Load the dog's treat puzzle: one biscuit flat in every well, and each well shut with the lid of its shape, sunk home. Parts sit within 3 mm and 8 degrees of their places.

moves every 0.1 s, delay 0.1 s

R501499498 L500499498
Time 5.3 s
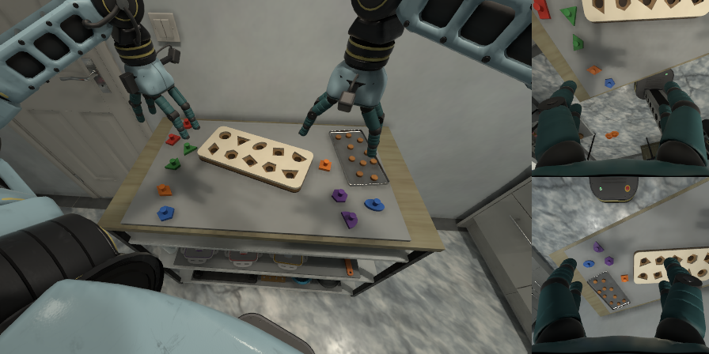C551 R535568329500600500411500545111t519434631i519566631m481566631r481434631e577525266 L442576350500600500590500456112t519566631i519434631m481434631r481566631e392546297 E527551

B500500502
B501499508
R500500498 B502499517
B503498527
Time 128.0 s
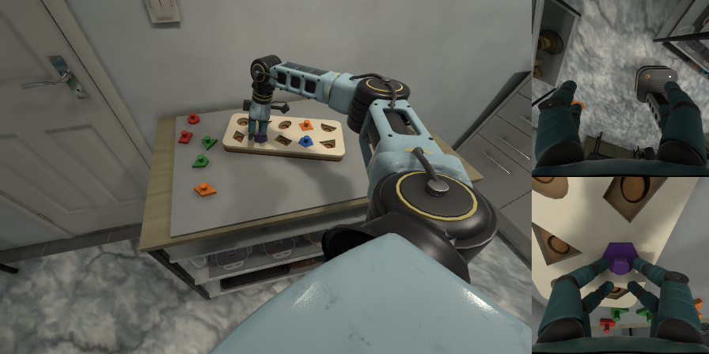C551 R490622394483599499507500400030t519478631i519524631m481518630r481482630e553560340 L367576217500600500572500569112t519566631i519434631m481434631r481566631e399546152 E457551

R501490500t500497500i500501500m500503501
R500483499t500502501i500497501
R499478497500499500500t500503500i500496500
R491477486500496500500t500503500i500496500m500501500
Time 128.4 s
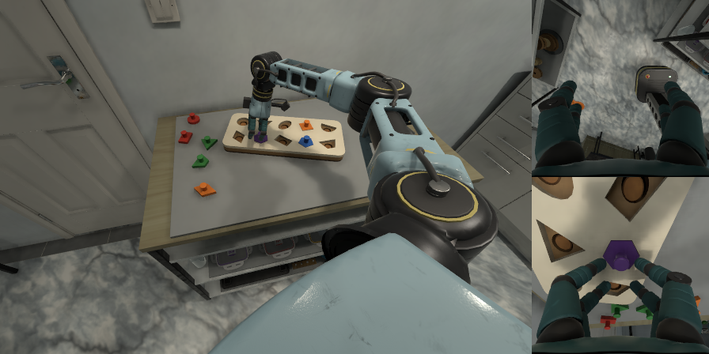C551 R490619394483598499507500400034t519475631i519525631m481522631r481478631e554560340 L367576217500600500572500569112t519566631i519434631m481434631r481566631e399546152 E457551

R480479473500493500500i500498500e500490501
R466485455500488500500
R456491441500484500500
R450495432500482500500
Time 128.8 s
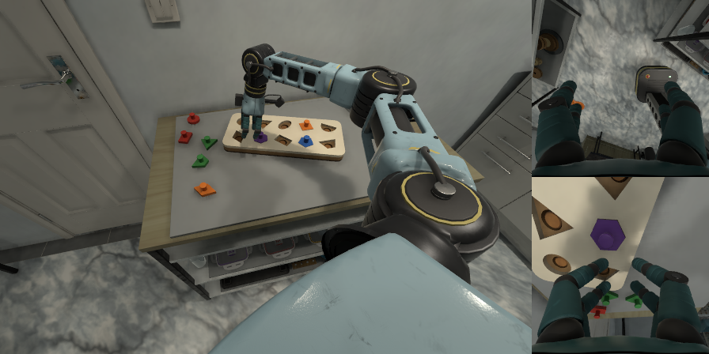C551 R482613384483599498517501401029t519477631i519523631m481522631r481478631e554557341 L367576217500600500572500569112t519566631i519434631m481434631r481566631e399546152 E457551

R447498427499481500500
R446499426499480500500
R446500426499480500500
R447502427499480500500
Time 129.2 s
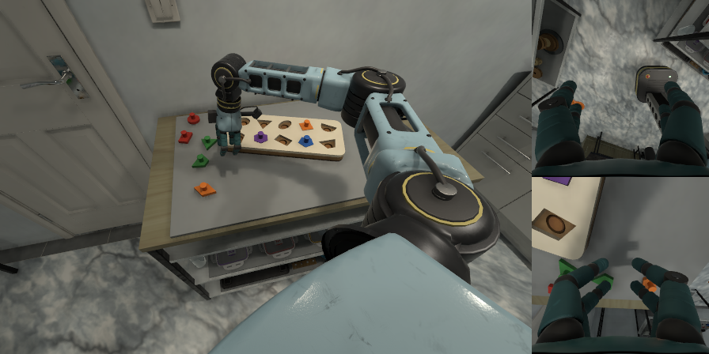C551 R468612365484599495533501406029t519477631i519523631m481522631r481478631e550557341 L367576217500600500572500569112t519566631i519434631m481434631r481566631e399546152 E457551

R450504429499481501500
R458510440499484501500
R468514454499488501500
R481512471
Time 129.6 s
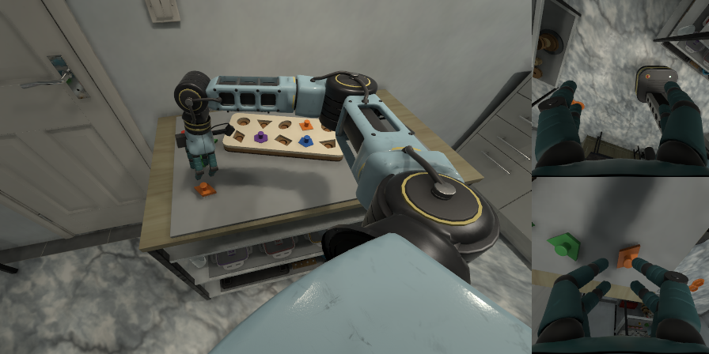C551 R452615343486599491552500414029t519477631i519523631m481522631r481478631e537560342 L367576217500600500572500569112t519566631i519434631m481434631r481566631e399546152 E457551

R491508485500496501500
hold
hold
hold
